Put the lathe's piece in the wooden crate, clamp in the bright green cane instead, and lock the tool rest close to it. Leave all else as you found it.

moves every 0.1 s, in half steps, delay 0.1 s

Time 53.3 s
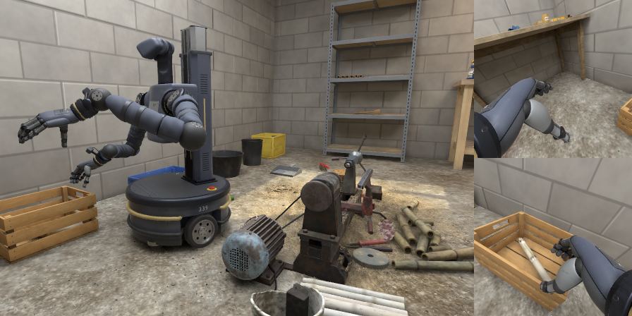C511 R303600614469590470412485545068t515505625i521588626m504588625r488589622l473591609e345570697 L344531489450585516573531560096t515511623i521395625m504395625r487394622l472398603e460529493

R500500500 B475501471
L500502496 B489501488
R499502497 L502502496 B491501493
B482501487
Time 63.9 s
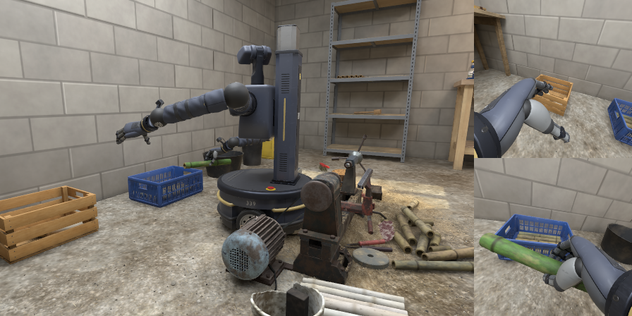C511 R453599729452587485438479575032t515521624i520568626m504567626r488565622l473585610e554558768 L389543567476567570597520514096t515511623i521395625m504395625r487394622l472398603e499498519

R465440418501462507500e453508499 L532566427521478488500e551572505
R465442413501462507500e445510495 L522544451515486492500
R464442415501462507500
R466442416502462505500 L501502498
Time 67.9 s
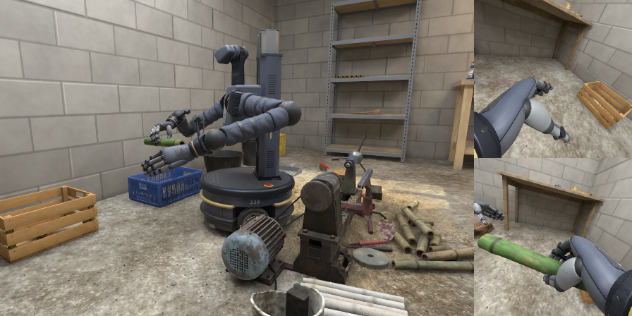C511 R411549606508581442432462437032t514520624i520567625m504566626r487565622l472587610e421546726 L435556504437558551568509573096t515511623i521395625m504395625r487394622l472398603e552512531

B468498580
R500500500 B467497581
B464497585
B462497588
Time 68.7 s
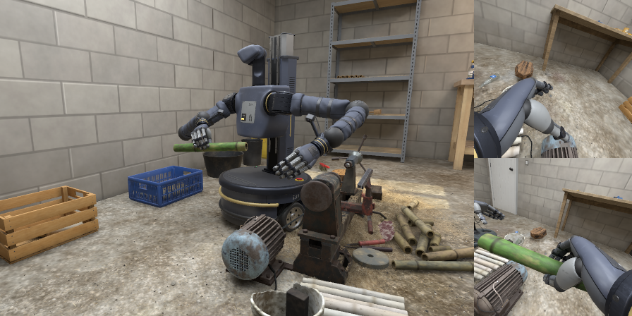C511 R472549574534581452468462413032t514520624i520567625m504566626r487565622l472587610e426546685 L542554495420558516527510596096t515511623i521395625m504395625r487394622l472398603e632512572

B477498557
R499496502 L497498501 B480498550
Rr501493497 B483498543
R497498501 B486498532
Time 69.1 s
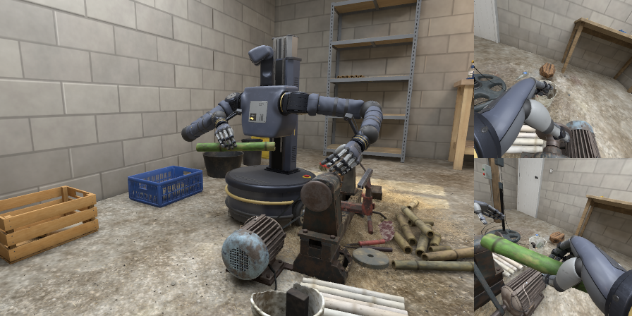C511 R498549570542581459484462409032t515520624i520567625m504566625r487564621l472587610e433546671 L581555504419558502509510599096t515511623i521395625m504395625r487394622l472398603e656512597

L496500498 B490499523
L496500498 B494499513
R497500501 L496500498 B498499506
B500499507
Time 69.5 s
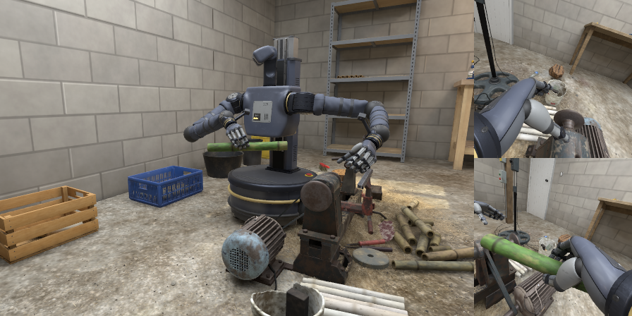C511 R509549570544581462491462408032t515520624i520567625m504566625r487564621l472587610e437546666 L596556510419558496501510600096t515511623i521395625m504395625r487394622l472398603e664512608

B500499515
Rt501542484r501494498 B500499525
L504500502 B500499533
B500499541
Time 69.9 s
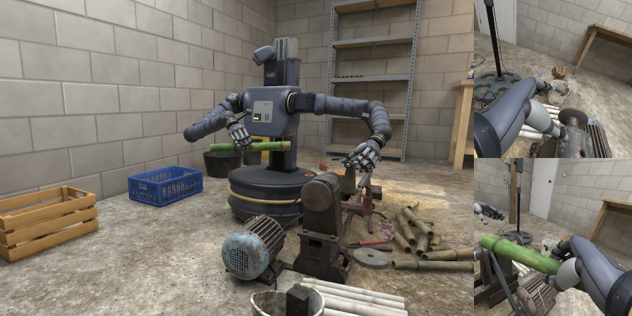C511 R513549569546581464495462408032t515520624i520567625m504566625r488564621l472587610e437546662 L603556512419558493498509600096t515511623i521395625m504395625r487394622l472398603e667512612

R503498499 B500499549
B500499555
B500499561
L502498501 B500499567
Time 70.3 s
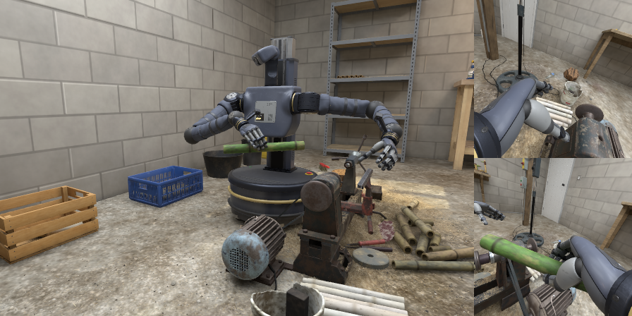C511 R529549564551581471508462408032t515520624i520567625m504566625r488564621l472587610e441546645 L626556521421558481484509598096t515511623i521395625m504395625r487394622l472398603e675512629

B501499572
B501499575
B500499579
L499500502 B500499582
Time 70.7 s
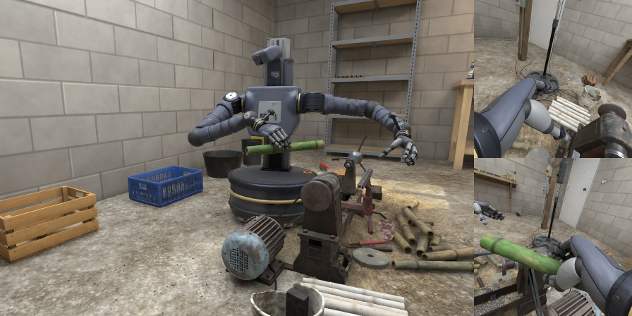C511 R554549561555581482527462411032t515520624i520567625m504566625r488564621l472587610e450546622 L657556540427558465463509593096t515511623i521395625m504395625r487394622l472398603e682512656

B501499582
R500500500 L500500500 B501499582
B501499582
B501499581
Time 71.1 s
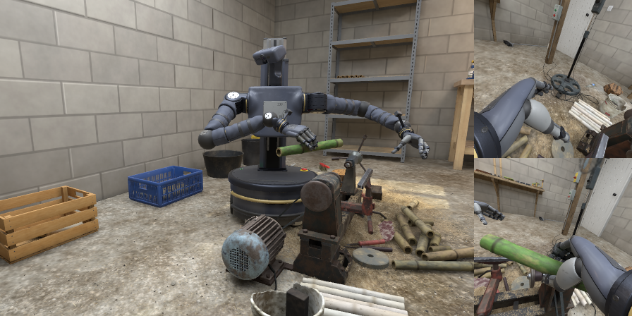C511 R582549565558581497548462421032t515520624i520567625m504566625r488564621l472587610e467546599 L688556570437558448442509581096t515511623i521395625m504395625r487394622l472398603e684512689

B501499578
B501499574
B501498569
B501498564
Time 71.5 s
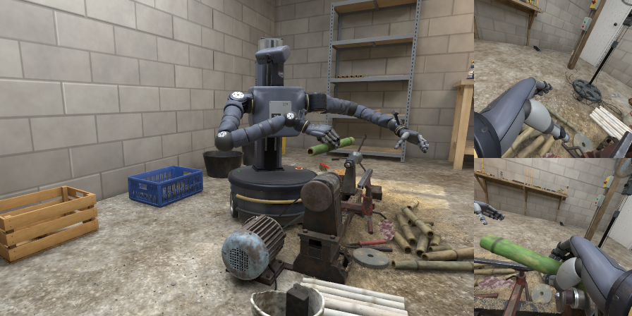C511 R608549576557581510565462434032t515520624i520567625m504566625r488564621l472587610e488546581 L710556605451558435424509565096t515511623i521395625m504395625r487394622l472398603e677513720

L498498499 B501498558
B501498551
R498498499 B501498544
L501500498 B501498536
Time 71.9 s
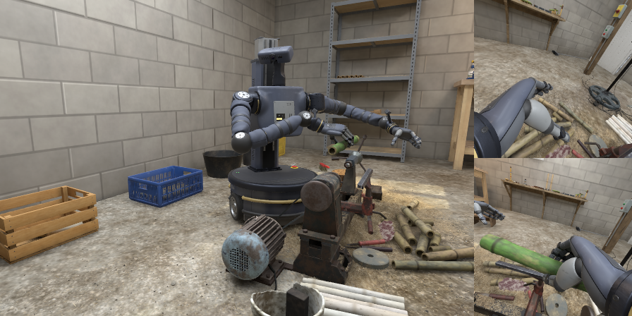C511 R625549587555581520576462447032t515520624i520567625m504566625r488564621l472587610e506546571 L720555633464558427414509550096t515511623i521395625m504395625r487394622l472398603e668512741

R498498499 L499500497 B501498527
B501498518
R498498499 B501498510
L501500498
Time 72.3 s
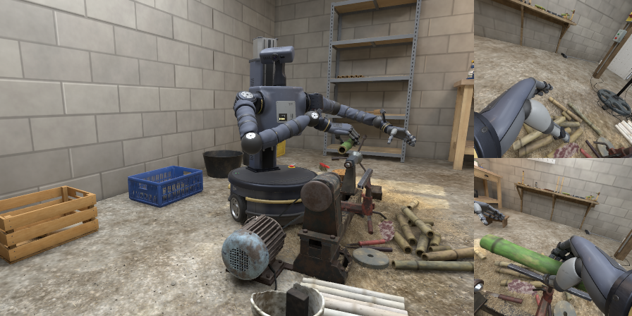C511 R633549594553581525580462454032t515520624i520567625m504566625r488564621l472587610e515546567 L723556648470558424410509543096t515511623i521395625m504395625r487394622l472398603e662512751

hold
hold
hold
R493508505501498498500t500542483m501486494r500494498 L497504514499498502500 B500500500
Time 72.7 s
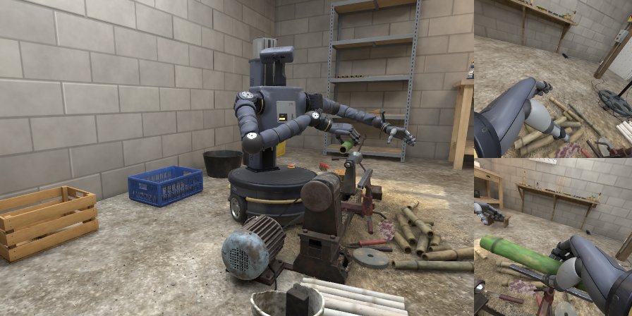C511 R633549594552581525580462454032t515520624i520567625m504566625r488564621l472587610e516546567 L723556649471558424410509542096t515511623i521395625m504395625r487394622l472398603e662512751

R485520513503496499500 L494512530497494505500e471520519
R474536525505492498500 L488520556495488511500e454534526
R465550534507488495500 L485530575493484514500e439532532
R462562537507488495500 L480536590491482518500
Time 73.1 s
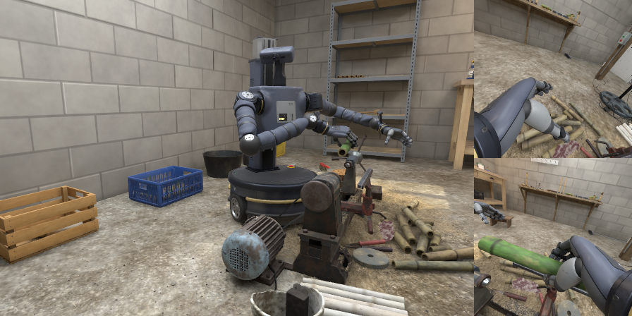C511 R630553597552580529582462456032t513520624i520567625m504566625r487565621l472587610e512548569 L722558655472555422408506538096t515511623i521395625m504395625r487394622l472398603e656516755

R463566535507488495500 L479536597490480520500
R472568524506492496500 L479540601492480521500
R485564513505494498500 L481538598492480521500
R496558504t503542483i500478492 L479534583491482518500
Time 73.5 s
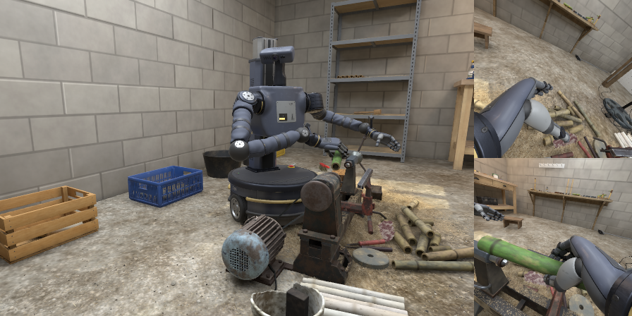C511 R623567604553577537583461461032t513520624i521567625m504566625r487565621l472587610e501556574 L718566675477546415403495524096t515511623i521395625m504395625r487394622l472398603e640522762

R501550498 L478530563493486514500
R502536496 L476520530496490509500
R502522496 L476512499497494505500e481492506
R501510498 L476506477
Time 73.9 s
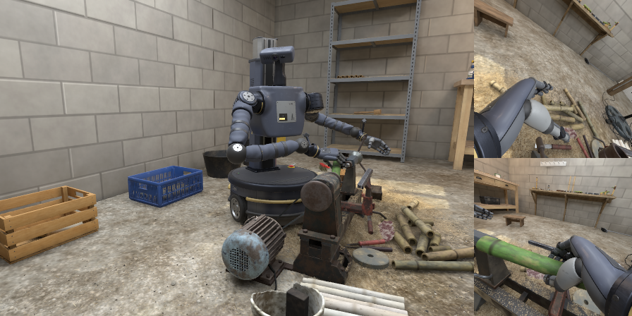C511 R622578605552576539584462462032t513520624i522567625m504566625r487565621l472587610e498559577 L714572689482539410402485513096t515511623i521395625m504395625r487394622l472398603e628525764

L478502469
Rt504543483 L484500474
L490500484
L495500493
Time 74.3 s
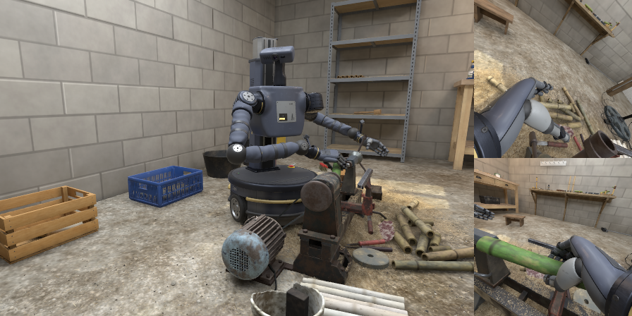C511 R622580604552576538584462461032t513520624i522567625m504566625r487565621l472587610e498559578 L709573683483539409402484512096t515511623i521395625m504395625r487394622l472398603e627524765

hold
hold
R499500497497504501500 L498502499505500507500
R497500492497508501500 L497506496510500516500
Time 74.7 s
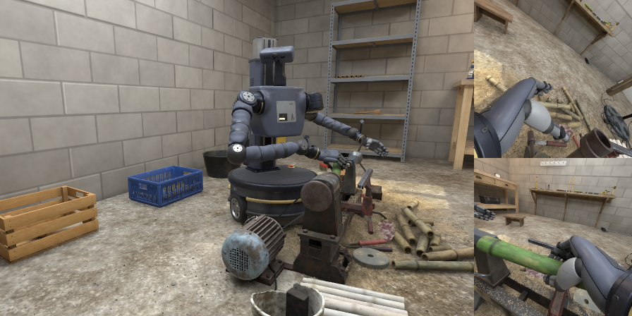C511 R622580604552576538584462461032t514520624i522567625m504566625r487565621l472587610e498559578 L708573682483539409402484512096t515511623i521395625m504395625r487394622l472398603e627524765

R495502487498508504500 L497508496513500522500
R495504482496508503500 L497510501516500526500
R496506480494510504500t505543483 L497512501517500529500e552432490
R500508482494508504500e501508507 L497514501518500531500e553434484
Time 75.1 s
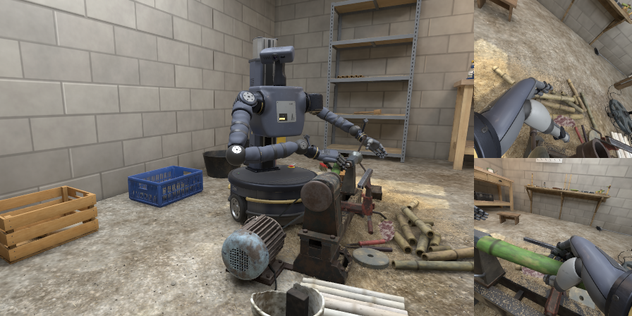C511 R622580602553578534582462458032t514520624i522567625m504566625r487565621l472587610e498561580 L707575682476544413406468510096t515511623i521395625m504395625r487394622l472398603e636510765

R505510485494508504500e509506504 L495516502520500532500e554438477
R509512487493510505500e513510509 L494514504520500532500e554442473
R511512492491510504500e515516514 L494512504520500532500
R510510494491510504500 L494512504518500531500
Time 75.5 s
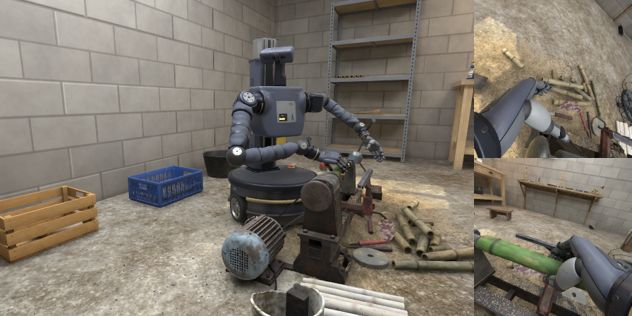C511 R623583598552581526581463454032t514520624i522567625m504566625r487565621l472587610e499563582 L706578683465549420416446503096t515511623i521395625m504395625r487394622l472398603e647497761

R507508495494508504500 L494510504517500529500
R504504496 L494508504516500526500
L494508504515500523500
L494506504511500519500
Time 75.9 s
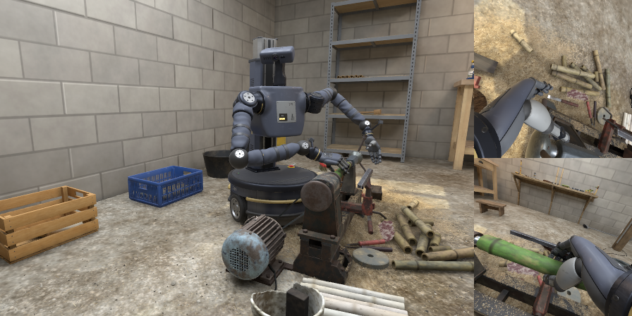C511 R625585597552583520579462452032t515520624i522567625m504566625r487565621l472587610e501566584 L704580684455550427430429495096t515511623i521395625m504395625r487394622l472398603e657488754

L496504503505502512500
L499500502
hold
hold
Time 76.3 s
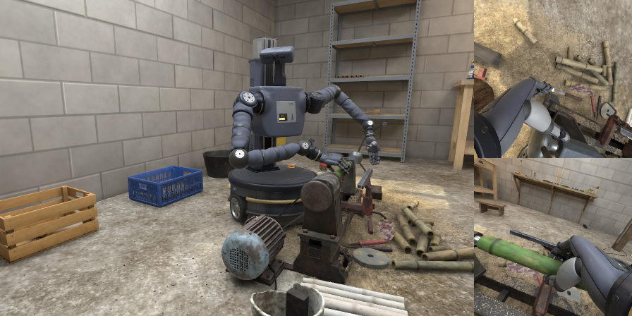C511 R625585597552583520579462452032t515520624i522567625m504566625r487565621l472587610e501566584 L703581685449550429437423491096t515511623i521395625m504395625r487394622l472398603e661486751

L490492506
L478484513
L468482520
L460484522
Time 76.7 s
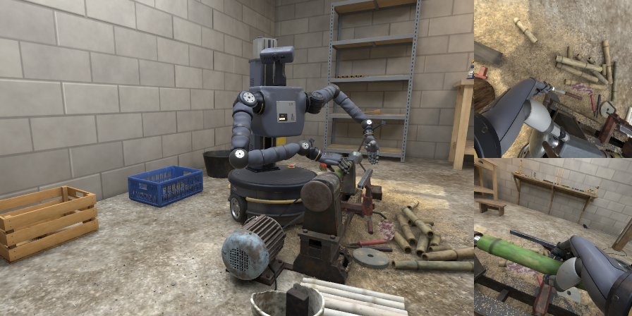C511 R625585597552583520579462452032t515520624i522567625m504566625r487565621l472587610e501566584 L701580686449550429436423492096t515511623i521395625m504395625r487394622l472398603e658485752

L449490531
L436500540
L427518544500500500500t496502499
L424538545t495502499
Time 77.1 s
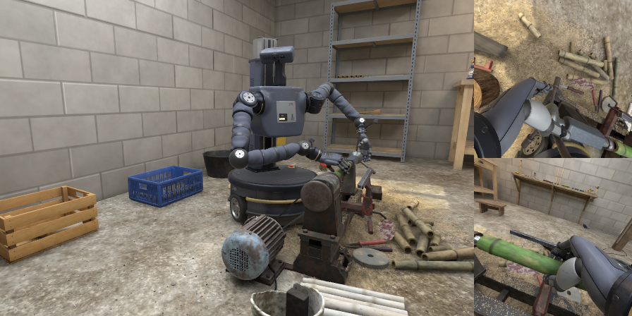C511 R625585597552583520579462452032t515520624i522567625m504566625r487565621l472587610e501566584 L691578693450550429437423491096t519510624i521395625m504395625r487394622l472398603e649481756

L433562540t494501499
L446582531t493499500
L474598516t493497501
L501604503t493494501
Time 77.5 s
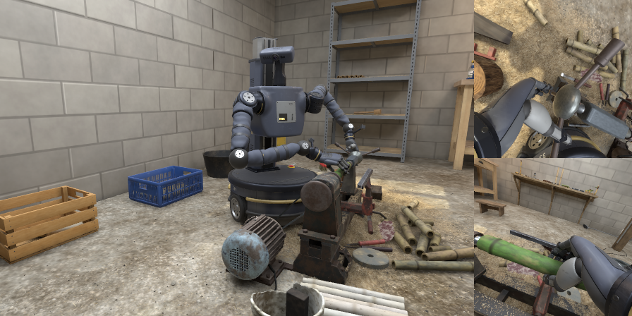C511 R625585597552583520579462452032t515520624i522567625m504566625r487565621l472587610e501566584 L677590701450549429437423491096t517516622i521395625m504395625r487394622l472398603e642486761

L530596484t495492502
L555580469t497491503
L576552455t499491503
L588522448t502490503
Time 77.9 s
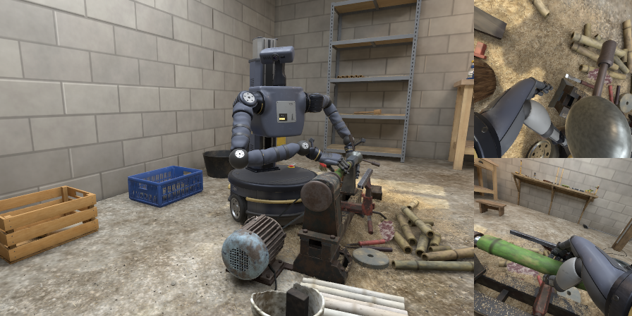C511 R625585597552583520579462452032t515520624i522567625m504566625r487565621l472587610e501566584 L681610698449549429437423492096t510516621i521395625m504395625r487394622l472398603e651503759

L589486446t505491503
L581456449t507493503
L563426458t510496502
L542406469t511499501
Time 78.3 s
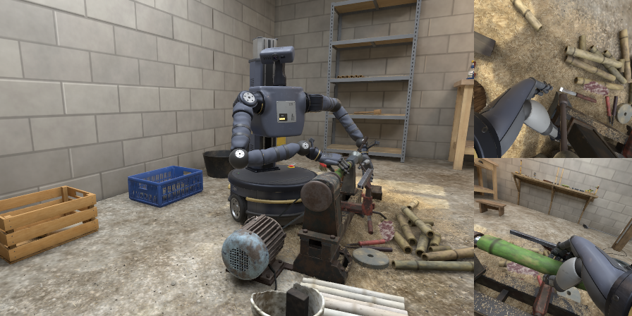C511 R625585597552583520579462452032t515520624i522567625m504566625r487565621l472587610e501566584 L699609688449550430436423492096t507507624i521395625m504395625r487394622l472398603e664506750

Rt505543483r502493498 L511394487t510502500
L482394505t509506499
L452408521t508508498
L429428534t506509497
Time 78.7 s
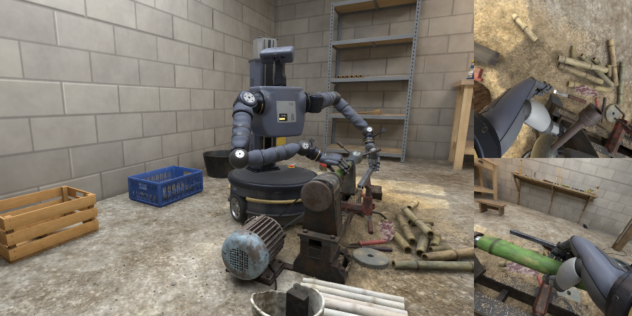C511 R625585597552583520579462452032t515520624i522567625m505566625r488565621l472587610e501566584 L703589686450550429436424491092t515502625i521395625m504395625r487394622l472398603e660495753

L415458545
L410490551t502506498
L415528549t500503499
L428558542t498501500
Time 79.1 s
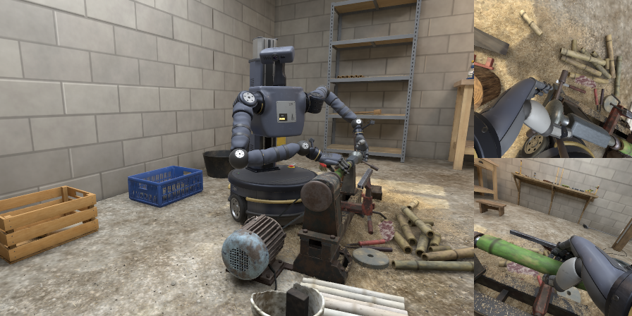C511 R624585597552583520579462452032t515520624i522567625m505566625r489565621l472587610e501566584 L687580695450550429436423491096t524508623i521395625m504395625r487394622l472398603e643485760

L450584529t495498501
L475600514t493496501
L508604497t493494502
L537596480t495493502
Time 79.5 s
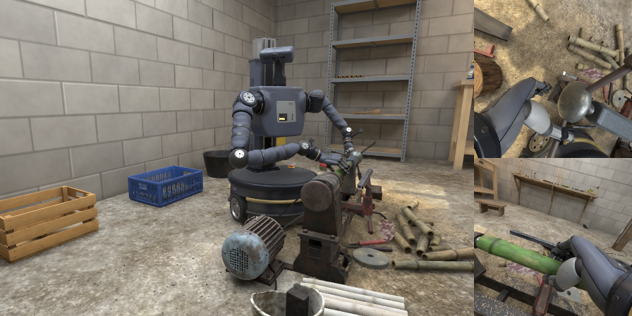C511 R624585597552583520579462452032t515520624i522567625m505566625r489565621l472587610e501566584 L675596701449549429437423492096t523514622i521395625m504395625r487394622l472398603e639494764

L562574466t495493502
L580550455t496493502
L588516448t501494501
L591482447t503495501
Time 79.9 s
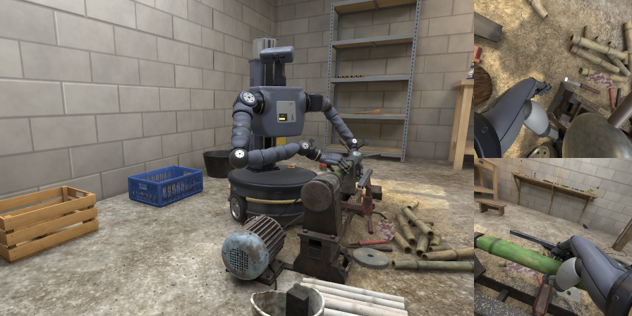C511 R624585597552583520579462452032t515520624i522567625m505566625r489565621l472587610e501566584 L686612695449549429437423492096t514512622i521395625m504395625r487394622l472398603e652510758

L579448452t506496501
L562422461t504497501
R499498502500502500500 L535402475t506499501
L507394490t504501500
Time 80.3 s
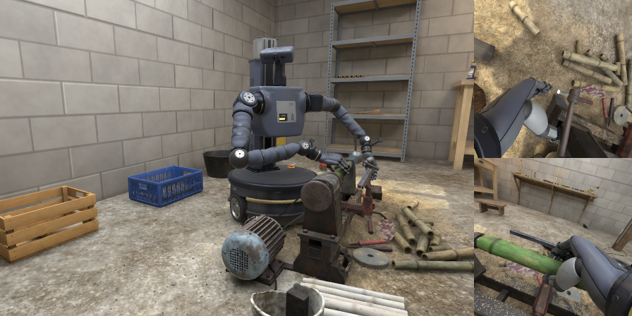C511 R625585597552583520579462452032t515520624i522567625m505566625r489565621l472587610e501566584 L703604686450550430436424492096t513506623i521395625m504395625r487394622l472398603e662507752

L475398510t506503500
L449410526t504504499
R498498499 L429436539t502504499
L416466548t502504499
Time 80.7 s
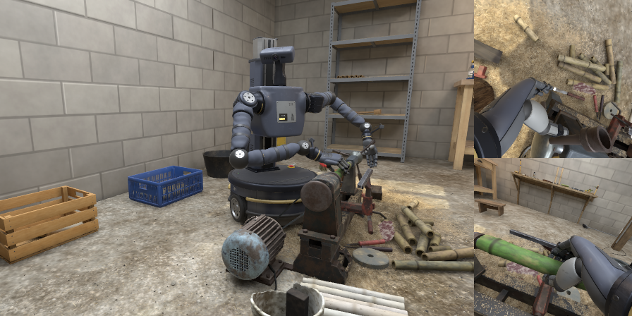C511 R625585597552583520579463451032t515520624i522567625m505566625r489565622l472587610e502566584 L699584688450550429436424491093t517503624i521395625m504395625r487394622l472398603e653494757

L412502552t499504499
L415534549t499504499
L432566538e471518513
L453590528e505532503
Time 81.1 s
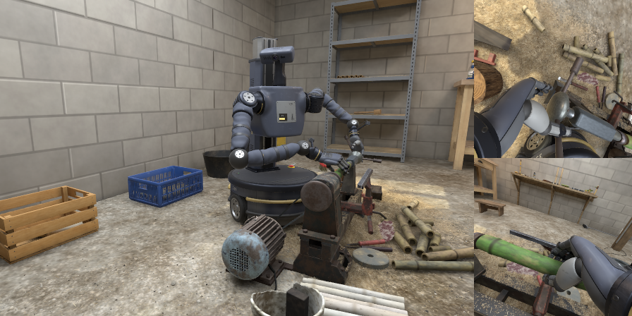C511 R624585597552583520579462451032t515520624i522567625m505566625r489565622l472587610e501566584 L682583698450550429437423491095t522505624i521395625m504395625r487394622l472398603e637490764

L483602512t496500500
L512604495
L543592477
L564574465t497494502
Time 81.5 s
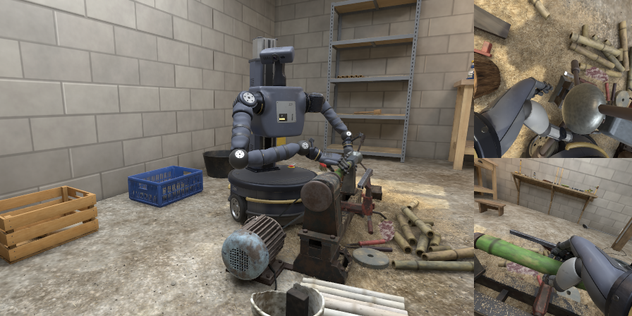C511 R624585597552583520579462451032t515520624i522567625m505566625r489565622l472587610e501566584 L677603701449549429437423492096t521513621i521395625m504395625r487394622l472398603e641501764

Rt506543483 L580542455t499493502
L588510448t499493502
L587474447
L577444453t505496501
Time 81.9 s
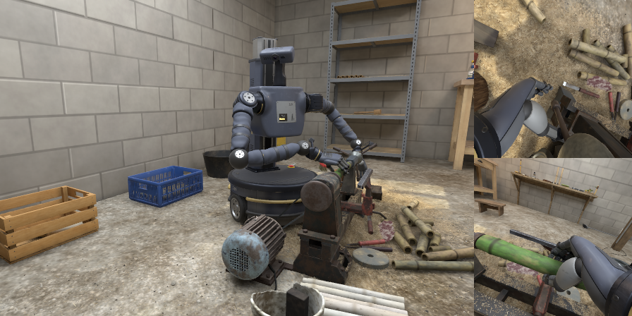C511 R624585597552583520579463451032t515520624i522567625m505566625r489565622l472587610e501566584 L692613692449549429437423492096t514511622i521395625m504395625r487394622l472398603e656512756

R500498500 L555416465t506498501
L531400478t502499500
L499394497t505501500
L471400514t500502499
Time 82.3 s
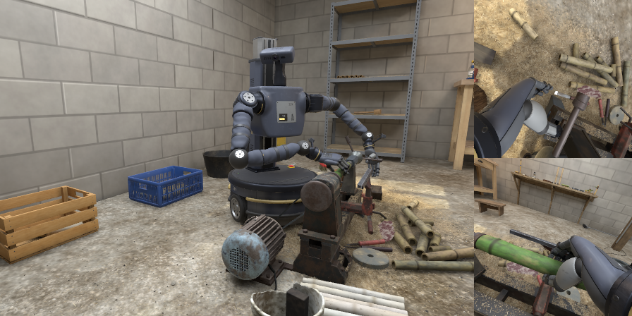C511 R624585597552583520579463451032t515520624i522567625m505566625r489565622l472587610e501566584 L704597685450550430436424492095t514505624i521395625m504395625r487394622l472398603e661504753

L444418532t501504499
L425442543t503505499
L414478551t502506499
L412508552t501506499
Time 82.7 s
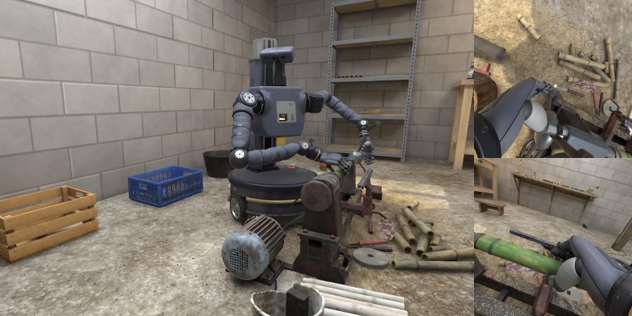C511 R624585597552583520579463451032t515520624i522567625m505566625r489565622l472587610e501566584 L694580690450550429436424491093t517503624i521395625m504395625r487394622l472398603e647493760

L419536547e444490519
L429554540t498504499e471494508
L439566537t496503499e492504503
L450570533e493524505
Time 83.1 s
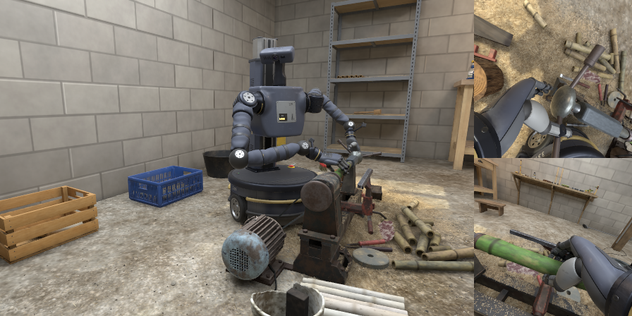C511 R624585597552583520579462451032t516520624i522567625m505566625r489565622l472587610e501566584 L677586700450550429437423491096t523508623i521395625m504395625r487394622l472398603e635490764

L463570526t496499501e488538510
L473568518t497497501e495550506
L487562509t496496501
L496554503t497496501
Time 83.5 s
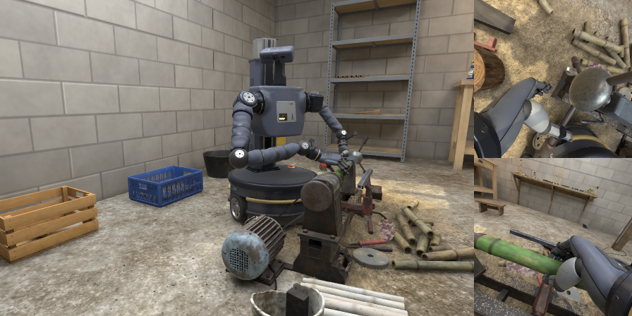C511 R624585597552583520579462451032t515520624i522567625m505566625r489565622l472587610e501566584 L669600706450549429437423492096t522511622i521395625m504395625r487394622l472398603e633497766

L506544496t497496501
L513540493t498496501
L518536491t497493503
L519532489t498488505
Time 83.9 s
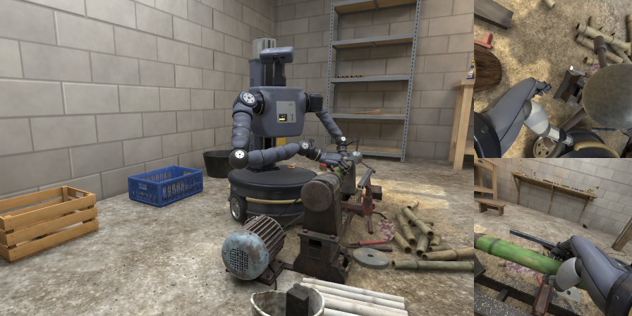C511 R624585597552583520579462451032t515520624i522567625m505566625r489565622l472587610e502566584 L669610705449549429437423492096t521519619i521395625m504395625r487394622l472398603e636505765

L519528489t497483506
L520528487t500480508
L520528487t500478508e514520494
L521528488t501476509e507526495
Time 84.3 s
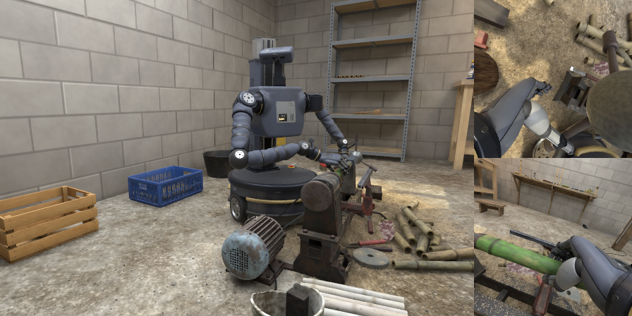C511 R624585597552583520579462452032t515520624i522567625m505566625r489565622l472587610e502566584 L671613704448548429438422493096t519527616i521395625m504395625r487394622l472398603e638510765

L520524487t504473510e510520494
Lt505471511
R500498500 Lt503468511
Lt503465512
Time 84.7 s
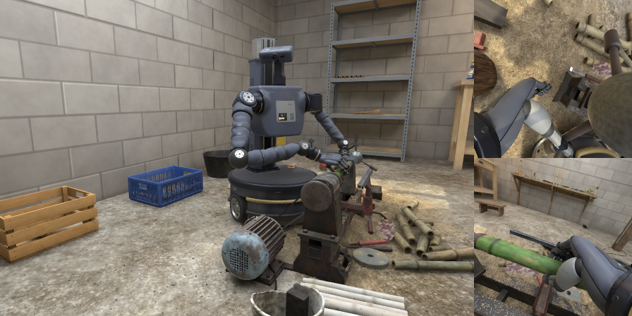C511 R624585597552583520579462452032t515520624i522567625m505566625r489565622l472587610e502566585 L672614704448547429437422494096t517531614i521395625m504395625r487394622l472398603e636513765

R502500501 Lt502462513e519502494 B500500500
Lt503460513
Lt503458513
Lt503456513
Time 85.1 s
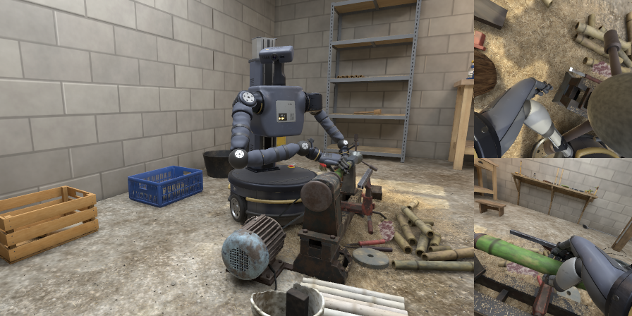C511 R624585597552583520579462452032t515520624i522567625m505566625r489565622l472587610e502566585 L672614704448547429437422494096t515531614i521395625m504395625r487394622l472398603e636513765

Lt503455513
hold
Lt503455513
hold
Rt506542484
R502502501t503521495i498489497m500493497r500497499l500501500 L513518493
Rt500499500i500501500m500500501r500501500l500501500 L510510498t503455513
Rt500499500i500502500m500502500r500502500l500502500 L504500509
Rt500498500i501503500m500503500r500503500l500502499 L503488521
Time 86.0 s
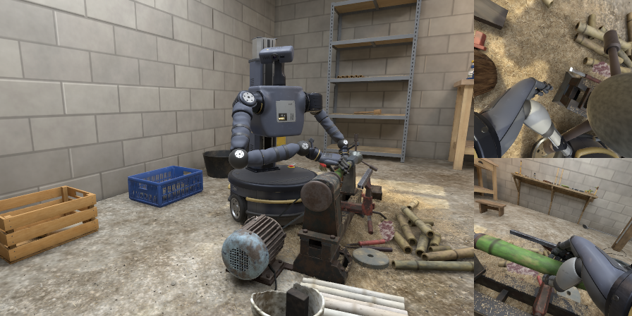C511 R624585597552583520579462452034t515518624i522568625m505567626r489566622l472587610e501566584 L672613704448548429437422494096t515528616i521395625m504395625r487394622l472398603e636512765

Rt500497500i500503500m500503500r500504500l500504499 L512482539
Rt500494500i500508500m500509500r500511500l500508497 L530480553503502499500t500466507
R498496499t500488500i499515500m500516500r500516500l500513495 L553476546503508499500
R495488497i499515500m500516500r499514500l500511495 L568468520500516500500t500493501
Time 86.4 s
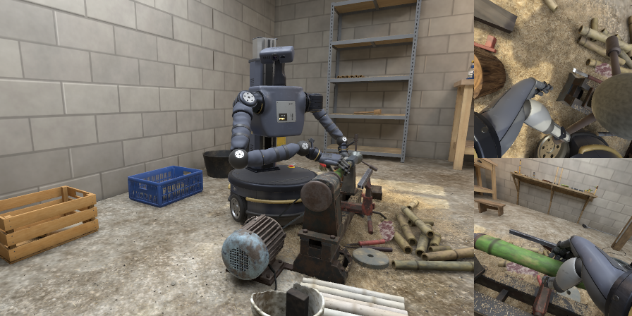C511 R624585597552583519579462451043t515514624i522573626m505572626r489572622l472592608e501566585 L673610711449550430436423492090t516500626i521395625m504395625r487394622l472398603e632509766

R486476493t500494500r499511500 L579458494501524498500t499517498
R479466492l500502499 L589454473501532498500t498522496
R471460481499502502500m500501499l500499501 L594450459501536498500t499516496
R466452470499504502500l500497502 L596450456501536498500t499508498
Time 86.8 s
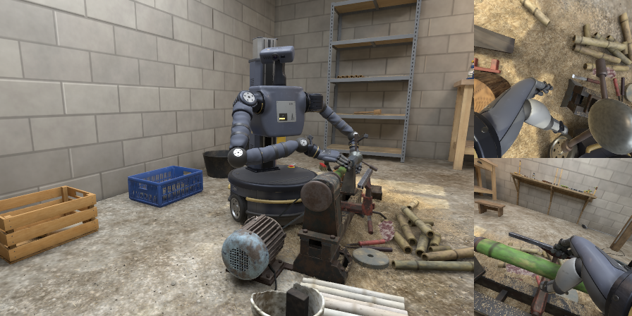C511 R622580596552583519579462451068t515505624i521588626m505588626r488588622l472603603e499564583 L689601712438551440435424503094t516503626i521395625m504395625r487394622l472398603e644508762

R463446457498508504500t500501500l500496502 L591450456501536498500
R461444447498512504500l500495502 L589452455500536500500t500501500
R459444439498514504500l500496502e468456471 L579462445503534499500
R458444437497516505500l500497501e468452471 L562472430507530499500
